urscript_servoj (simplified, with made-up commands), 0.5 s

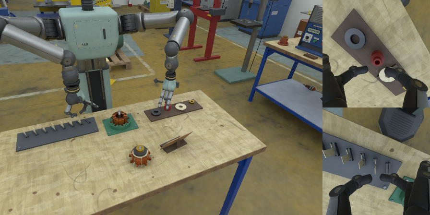R joints 113 34 -128 126 -60 2 61, 416 -174 71, 0 -1 -100, -43 90 -1, 15, tips 0 -18 129, 23 99 132, 0 15 130, -23 102 129. L joints 114 57 -129 113 -67 4 98, 473 334 76, 1 0 -100, -71 71 -1, 34, tips 0 27 129, 23 -103 129, 0 -25 131, -23 -103 129. Torso joints 748. Base. Camera 1402 -196 771, -73 38 -57, 43 90 5
right: servoj([1.9719, 0.5960, -2.2277, 2.1946, -1.0498, 0.0305, 1.0576])
right: rq_move(224)
right: set_thumb([0.000, -0.018, 0.129])
right: set_index([0.023, 0.099, 0.132])
right: set_middle([0.000, 0.015, 0.130])
right: set_ring([-0.023, 0.102, 0.129])
left: servoj([1.9887, 0.9895, -2.2515, 1.9688, -1.1760, 0.0759, 1.7029])
left: rq_move(186)
left: set_thumb([0.000, 0.027, 0.129])
left: set_index([0.023, -0.103, 0.129])
left: set_middle([0.000, -0.025, 0.131])
left: set_ring([-0.023, -0.103, 0.129])
set_torso([0.748])
set_base([0.000, 0.000, 0.0000])

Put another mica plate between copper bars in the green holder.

right: servoj([1.9587, 0.6011, -2.2303, 2.1904, -1.0489, 0.0184, 1.0520])
right: set_index([0.023, 0.102, 0.129])
right: set_middle([0.000, 0.016, 0.130])
left: servoj([1.9872, 0.9888, -2.2520, 1.9683, -1.1748, 0.0749, 1.7030])
left: rq_move(187)
left: set_index([0.023, -0.103, 0.128])
left: set_ring([-0.023, -0.102, 0.128])
set_base([0.000, 0.000, 0.0002])
